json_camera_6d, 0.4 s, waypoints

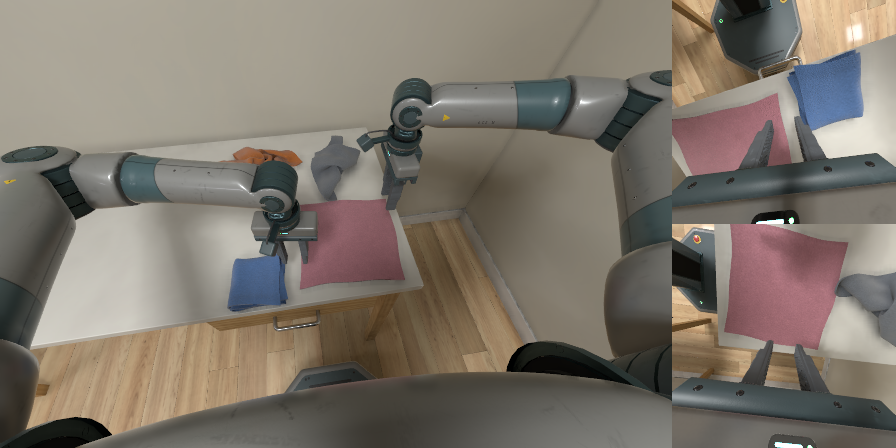R 138 -67 689, 0 57 82, -13 -81 57, 40. L -102 85 660, 0 57 82, -100 0 0, 40. Base. Head -8 55. Camera 1490, 0 -57 -82
{"right": {"position": [0.138, -0.067, 0.689], "rotation": [-0.992, 0.107, -0.071, -0.128, -0.814, 0.566], "gripper": 0.040}, "left": {"position": [-0.102, 0.085, 0.660], "rotation": [-0.004, 0.823, -0.568, -1.000, -0.002, 0.003], "gripper": 0.040}, "base": [0.000, 0.000, 0.000], "head": [-0.141, 0.960]}

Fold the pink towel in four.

{"right": {"position": [0.139, -0.079, 0.734], "rotation": [-0.994, 0.093, -0.061, -0.112, -0.818, 0.565], "gripper": 0.040}, "left": {"position": [-0.096, 0.019, 0.695], "rotation": [-0.496, 0.716, -0.492, -0.869, -0.408, 0.281], "gripper": 0.040}, "base": [0.000, 0.000, 0.000], "head": [-0.141, 0.960]}
